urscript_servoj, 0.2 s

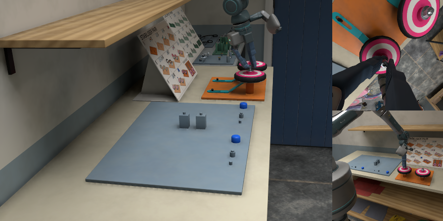R joints 58 55 85 -18 50 -140, 298 -534 127, -27 -1 -96, -96 -8 27, 15. Torso joints 320. Base. Camera 818 1022 536, -10 -93 -34, -99 13 -5
servoj([1.0087, 0.9521, 1.4893, -0.3139, 0.8668, -2.4386])
rq_move(212)
set_torso([0.320])
set_base([0.000, 0.000, 0.0000])

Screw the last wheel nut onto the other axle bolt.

servoj([1.0165, 0.9537, 1.4970, -0.2979, 0.8430, -2.4545])
rq_move(254)
